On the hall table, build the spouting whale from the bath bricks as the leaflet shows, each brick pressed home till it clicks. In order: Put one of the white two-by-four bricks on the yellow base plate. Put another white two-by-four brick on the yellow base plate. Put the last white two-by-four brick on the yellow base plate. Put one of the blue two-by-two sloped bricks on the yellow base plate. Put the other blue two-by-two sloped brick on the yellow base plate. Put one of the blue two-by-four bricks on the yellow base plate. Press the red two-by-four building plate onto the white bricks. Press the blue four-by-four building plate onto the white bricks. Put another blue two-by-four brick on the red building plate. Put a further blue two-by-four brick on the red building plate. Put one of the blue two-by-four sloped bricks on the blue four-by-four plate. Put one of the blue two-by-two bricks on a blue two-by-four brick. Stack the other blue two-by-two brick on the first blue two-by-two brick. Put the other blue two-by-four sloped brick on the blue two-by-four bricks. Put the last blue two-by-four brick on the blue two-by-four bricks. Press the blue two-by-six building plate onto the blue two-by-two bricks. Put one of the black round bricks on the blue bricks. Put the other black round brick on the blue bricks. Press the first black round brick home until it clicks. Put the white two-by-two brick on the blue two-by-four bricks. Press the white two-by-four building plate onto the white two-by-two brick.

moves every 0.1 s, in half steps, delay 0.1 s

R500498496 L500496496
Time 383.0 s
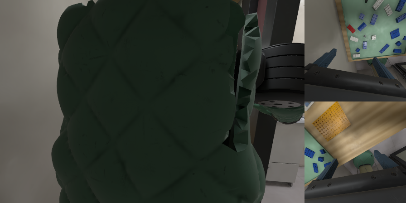C513 R574565498500600500589500454110e666554426 L417544550500600500589500454110e535500511

R501506486506500496500e511492493 L500496496
R502520472515500493500e532476478
R505536452521500489500e550456465
R506550434523500488500e561438458
R505562422523500488500e555454454
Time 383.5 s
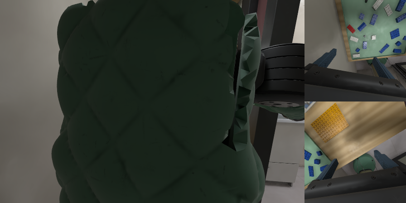C513 R574572491506599511589500454110e673549422 L417544550500600500589500454110e535500511

R505564420523500488500
R504566418521500489500
R502564418517500493500
R502564416508500495500
R502566414
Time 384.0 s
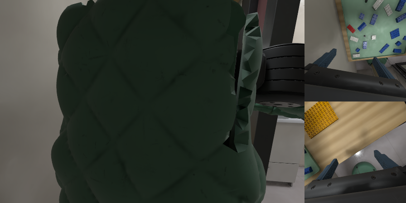C513 R576590470515594530589500454110e683548409 L417544550500600500589500454110e535500511

R502564416500500500500
R502566414
R502568412
R500566414
R499554428
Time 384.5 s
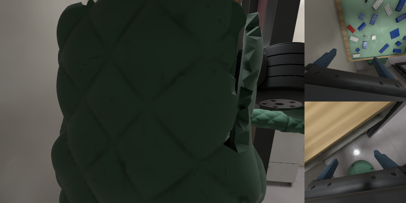C513 R577608447516594530589500454110e687559395 L417544549500600500589500454110e535500511

R500540448
R500522470
R501506488500500500500
hold
hold
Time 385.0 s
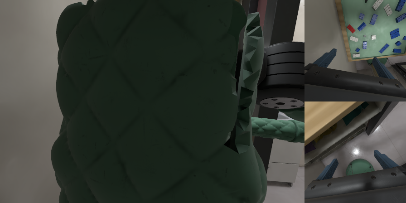C513 R577616438516594530589500454110e688564386 L417544549500600500589500454110e535500511

hold
R498498498
hold
R498498496
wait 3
B501497501
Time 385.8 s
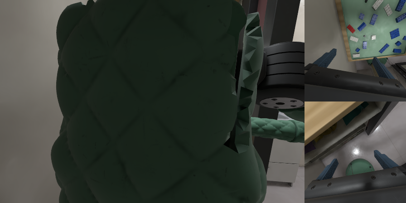C513 R577616437516594530589500454110e688565386 L417544549500600500589500454110e535500511

R498496498 B504490503
B508481505
B512472508
B516463510
B520454513
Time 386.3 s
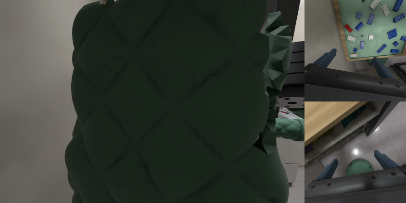C513 R583616438516594530589500455110e696564388 L422544547500600500589500455110e542500510

B523448515
B524445515
B525442516
B526439517
B526440516
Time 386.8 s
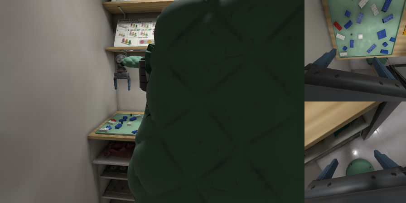C513 R612616440513594531592500461110e724564397 L445544540500600500592500461110e563500510

B525443515
B524445515
B521451513
B518457512
B515466510
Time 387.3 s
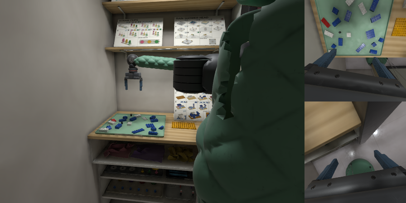C513 R639616443511594532594500466110e753565407 L467544533500600500594500466110e586500511

B511475507
B507484504
hold
hold
L495496495
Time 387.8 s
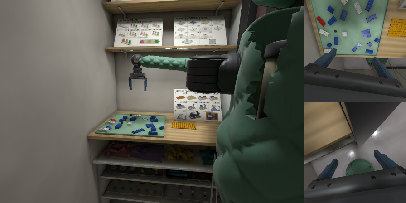C513 R647616445511594532595500467110e764565412 L473544532500600500595500468110e595500512

L492480480492502507500
L486462462484506515500
L480440444474510523500
R502498498 L477420429467510528500
L479398420460508534500
